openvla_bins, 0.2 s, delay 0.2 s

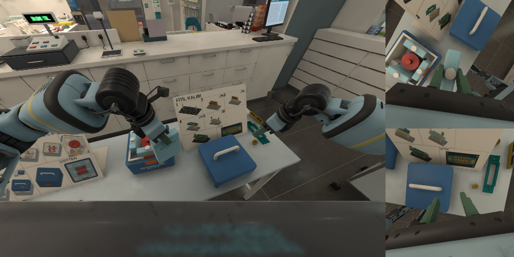R 282 9 541, -24 43 87, 76 -48 45, 50. L -94 31 432, 25 50 83, 62 57 -54, 30. Base. Head 0 47. Camera 621, 0 -68 -73

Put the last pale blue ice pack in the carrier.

128 128 128 128 128 128 115 105 106 148 127 140 141 44 128 128 128 128 128
